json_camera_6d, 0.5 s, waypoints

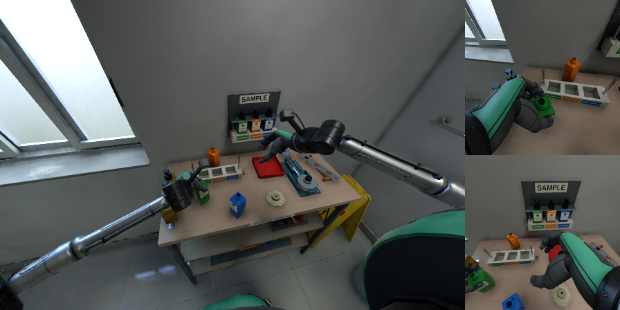R 105 -7 540, -58 55 60, 15 -65 75, 61, tips 15 8 124, 24 85 125, 6 85 125, -10 41 66, -22 39 60. L -126 116 608, 38 40 83, 68 48 -54, 42, tips 15 -17 124, 21 -73 125, 4 -74 125, -13 -73 122, -28 -70 109. Base. Camera 600, 1 -76 -65
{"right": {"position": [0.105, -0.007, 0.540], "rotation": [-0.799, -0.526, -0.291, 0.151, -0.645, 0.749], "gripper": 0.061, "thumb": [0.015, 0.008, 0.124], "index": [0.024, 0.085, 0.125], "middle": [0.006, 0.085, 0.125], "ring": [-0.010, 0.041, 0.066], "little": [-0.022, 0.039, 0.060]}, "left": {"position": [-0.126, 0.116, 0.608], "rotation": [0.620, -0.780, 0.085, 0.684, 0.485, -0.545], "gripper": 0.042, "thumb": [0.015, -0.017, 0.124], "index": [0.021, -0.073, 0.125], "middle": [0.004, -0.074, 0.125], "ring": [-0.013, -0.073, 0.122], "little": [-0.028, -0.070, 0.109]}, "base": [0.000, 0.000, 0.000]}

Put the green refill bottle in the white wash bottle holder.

{"right": {"position": [0.106, -0.007, 0.540], "rotation": [-0.799, -0.526, -0.291, 0.152, -0.645, 0.749], "gripper": 0.061, "thumb": [0.015, 0.008, 0.124], "index": [0.024, 0.085, 0.125], "middle": [0.006, 0.084, 0.125], "ring": [-0.010, 0.041, 0.066], "little": [-0.021, 0.039, 0.060]}, "left": {"position": [-0.127, 0.033, 0.588], "rotation": [0.710, -0.704, -0.003, 0.548, 0.555, -0.626], "gripper": 0.027, "thumb": [0.016, -0.034, 0.121], "index": [0.021, -0.065, 0.123], "middle": [0.004, -0.070, 0.124], "ring": [-0.013, -0.072, 0.121], "little": [-0.028, -0.070, 0.109]}, "base": [0.000, 0.000, 0.000]}
